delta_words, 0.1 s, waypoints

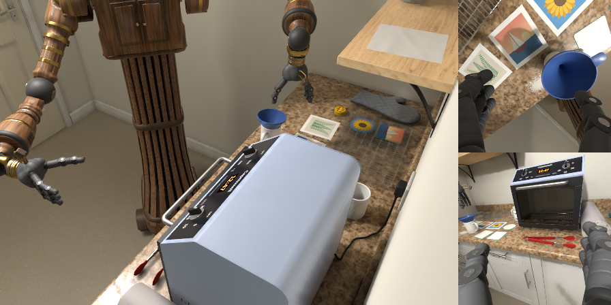R -489 787 796, 98 7 -18, -18 5 -98, 126, tips 0 -75 145, 23 74 147, 0 74 147, -23 74 147. L 223 795 1219, -2 100 -1, -98 -2 -21, 116, tips 0 68 145, 23 -65 147, 0 -65 147, -23 -65 147. Camera 1000, -1 66 75, 100 2 0

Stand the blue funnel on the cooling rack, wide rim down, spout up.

R right 0 L left 2 down 5 tipleft 1 close 11t500494500i500506500m500506500r500506500
